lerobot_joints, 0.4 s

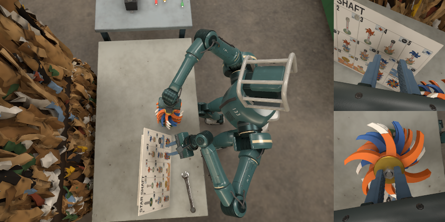R joints 136 5 -126 85 -38 72 154, 446 -3 231, -1 2 -100, -99 14 1, 18. L joints 122 56 -90 125 -104 92 77, 462 225 317, 70 13 -71, 18 -98 0, 31. Torso joints 282. Base. Camera 488 301 1332, -2 -26 -97, -100 6 1
{"right_j1.pos": 136.1, "right_j2.pos": 5.2, "right_j3.pos": -126.3, "right_j4.pos": 85.1, "right_j5.pos": -37.9, "right_j6.pos": 72.2, "right_j7.pos": 153.9, "right_grip.pos": 16, "left_j1.pos": 122.2, "left_j2.pos": 55.5, "left_j3.pos": -90.3, "left_j4.pos": 125.1, "left_j5.pos": -104.3, "left_j6.pos": 92.3, "left_j7.pos": 77.4, "left_grip.pos": 28, "t1.pos": 282.4, "forward.pos": 0.0, "left.pos": 0.0, "turn_left.pos": 0.0}

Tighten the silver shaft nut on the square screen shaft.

{"right_j1.pos": 137.1, "right_j2.pos": 3.9, "right_j3.pos": -128.2, "right_j4.pos": 84.3, "right_j5.pos": -35.5, "right_j6.pos": 72.0, "right_j7.pos": 162.8, "right_grip.pos": 0, "left_j1.pos": 122.2, "left_j2.pos": 55.5, "left_j3.pos": -90.3, "left_j4.pos": 125.1, "left_j5.pos": -104.3, "left_j6.pos": 92.3, "left_j7.pos": 77.3, "left_grip.pos": 28, "t1.pos": 282.5, "forward.pos": -0.1, "left.pos": 0.0, "turn_left.pos": 0.0}
